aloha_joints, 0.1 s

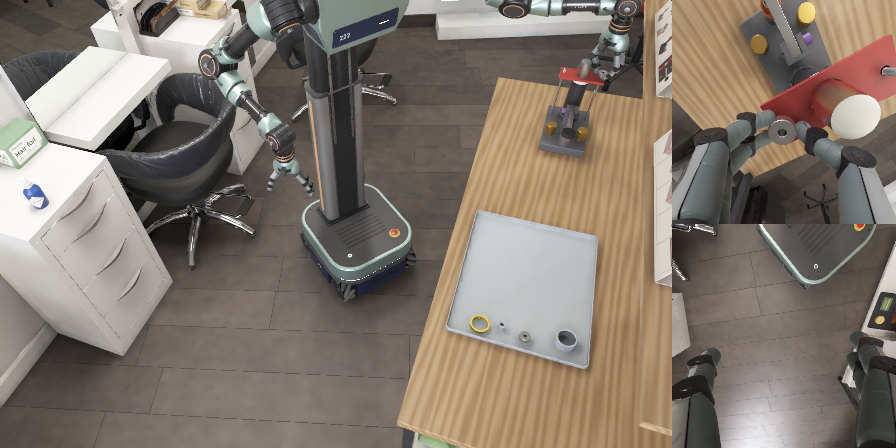R joints -49 31 119 22 -68 -34, 159 -338 816, 0 0 -100, 64 77 0, 126, tips 0 -75 146, 12 74 147, -12 74 147. L joints 47 50 42 -148 100 151, 492 678 1074, 0 0 -100, -99 -11 0, 19, tips 0 19 146, 12 -17 147, -12 -18 147. Torso joints 850. Base. Camera 1374 -766 2129, -58 28 -77, 50 86 -6
[0.828, 0.872, 0.731, -2.586, 1.740, 2.636, 0.15, 0.000, 0.019, 0.146, 0.012, -0.017, 0.147, -0.012, -0.018, 0.147, -0.851, 0.550, 2.083, 0.379, -1.181, -0.594, 1.00, 0.000, -0.075, 0.146, 0.012, 0.074, 0.147, -0.012, 0.074, 0.147, 0.850, 0.000, 0.000, 0.000]

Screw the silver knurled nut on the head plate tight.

[0.822, 0.872, 0.741, -2.588, 1.739, 2.230, 0.02, 0.000, 0.010, 0.142, 0.012, -0.011, 0.145, -0.012, -0.012, 0.145, -0.851, 0.550, 2.083, 0.379, -1.181, -0.593, 1.00, 0.000, -0.075, 0.146, 0.012, 0.074, 0.147, -0.012, 0.074, 0.147, 0.850, 0.000, 0.000, 0.000]
